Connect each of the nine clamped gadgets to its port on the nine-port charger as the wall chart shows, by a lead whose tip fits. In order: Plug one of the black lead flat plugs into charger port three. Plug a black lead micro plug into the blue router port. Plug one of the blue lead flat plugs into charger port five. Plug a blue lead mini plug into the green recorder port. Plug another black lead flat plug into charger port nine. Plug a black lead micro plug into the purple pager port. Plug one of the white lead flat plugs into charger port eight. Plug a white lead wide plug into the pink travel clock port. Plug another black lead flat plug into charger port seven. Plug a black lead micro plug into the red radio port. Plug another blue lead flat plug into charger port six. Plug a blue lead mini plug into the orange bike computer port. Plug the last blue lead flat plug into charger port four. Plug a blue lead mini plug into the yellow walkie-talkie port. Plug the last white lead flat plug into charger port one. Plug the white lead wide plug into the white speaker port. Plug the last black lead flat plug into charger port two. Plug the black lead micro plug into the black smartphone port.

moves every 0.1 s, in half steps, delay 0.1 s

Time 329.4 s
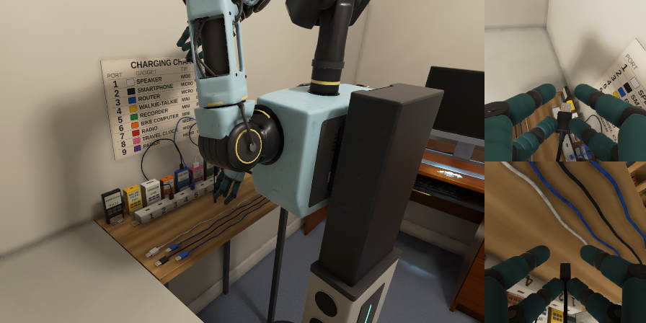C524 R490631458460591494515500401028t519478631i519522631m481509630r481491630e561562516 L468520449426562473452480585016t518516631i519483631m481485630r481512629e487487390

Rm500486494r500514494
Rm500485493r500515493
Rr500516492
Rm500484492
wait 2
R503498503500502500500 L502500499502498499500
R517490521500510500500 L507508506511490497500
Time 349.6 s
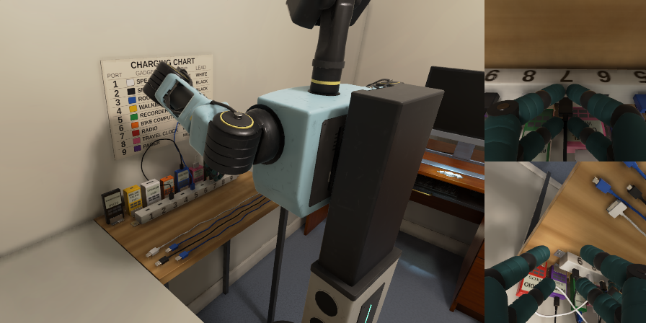C524 R533614518459591505489500401028t519478631i519522631m481518631r481482631e631554507 L481632497470591528433501426001t518509631i519491631m481490630r481510631e458540431

L501520498m500499500
L501522498
L501522496498500499500m500500501
Lr500501501
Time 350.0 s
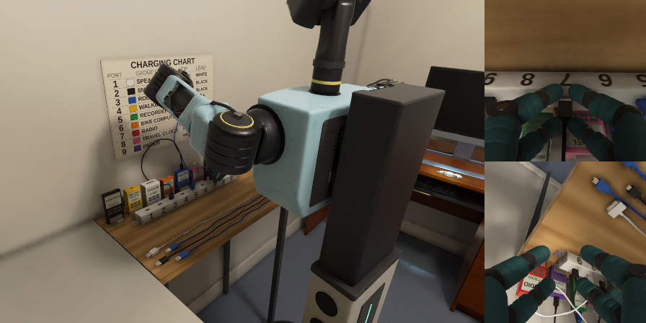C524 R533614518459591505489501401028t519478631i519522631m481518631r481482631e630554507 L481634497470591528433501425004t518510631i519490631m481490630r481510630e458541431

L499504498
L499496498r500501502
L499494498
hold
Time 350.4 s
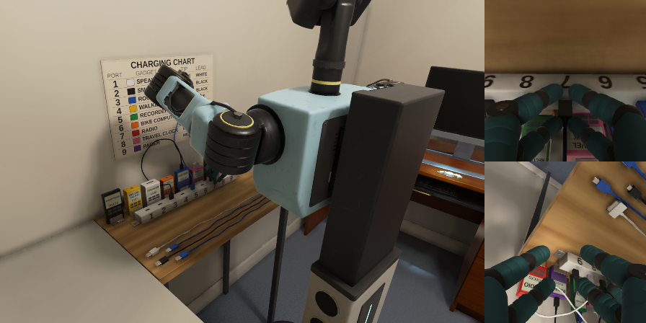C524 R533614518459591505489500401028t519478631i519522631m481518631r481482631e630554507 L481634497470591527433500425004t518510631i519490631m481490631r481510631e458542431

hold
hold
Lt500512500i500492499m500492499r500509499
Lm500493499r500507499
Li500491500m500492500r500507499
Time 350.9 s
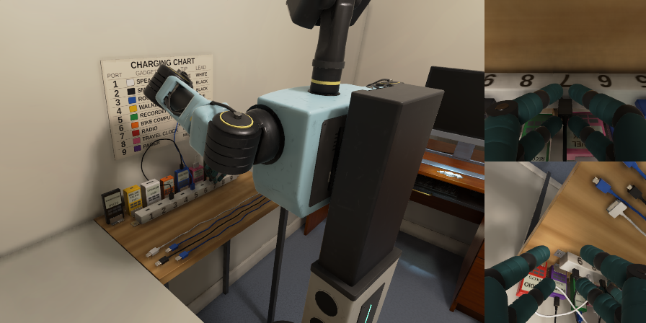C524 R533614518459591505489500401028t519478631i519522631m481518631r481482631e631554507 L481634497470591527433500425007t518512631i519489631m481489631r481512632e458542431

Li500492500m500492500r500508500
Lr500505500
Lr500504500
hold
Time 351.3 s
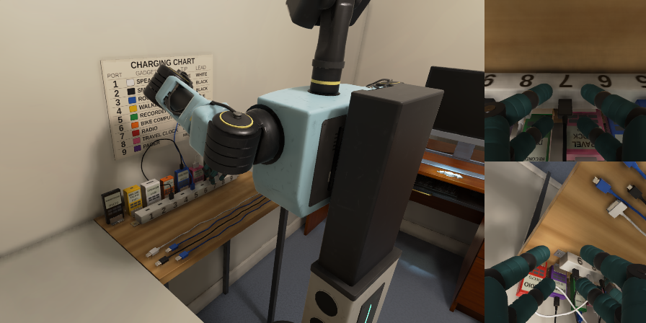C524 R533614518459591505489500401028t519478631i519522631m481518631r481482631e631554507 L481634497470592527433500425027t518522631i519479631m481479631r481521631e458542431

hold
hold
R497500495 L506464493t500495500i500504500m500505500r500495500e502472494
R496500493 L510430488
R495498490 L515402484494506500500t500495500i500504500m500505500r500495500
